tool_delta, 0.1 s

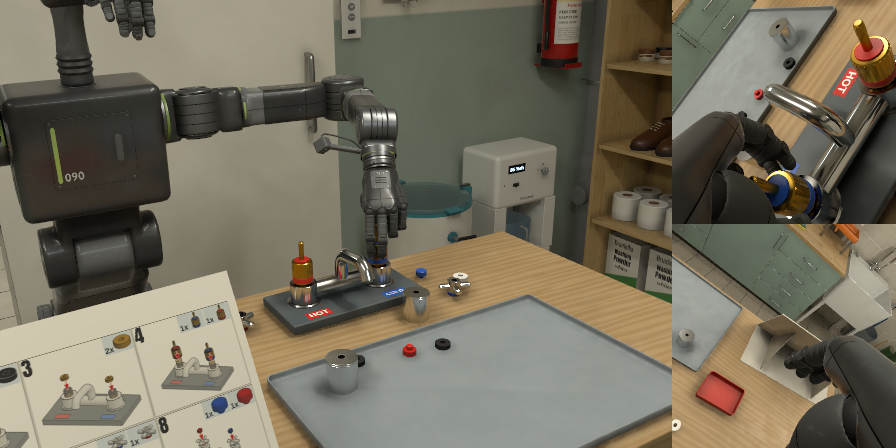R -283 62 1002, 0 100 0, 47 0 -88, 96, tips 15 -12 123, 21 106 124, 4 106 125, -13 107 122, -28 104 102. L 53 464 1149, 0 100 1, -4 -1 100, 38, tips 15 -20 125, 24 -73 125, 6 -73 125, -10 -40 66, -22 -40 59. Camera 1402, -1 34 94, 100 4 0

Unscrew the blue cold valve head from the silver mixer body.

R500500500 L499501499500501545501t500500500i500501500r500500500l501500501
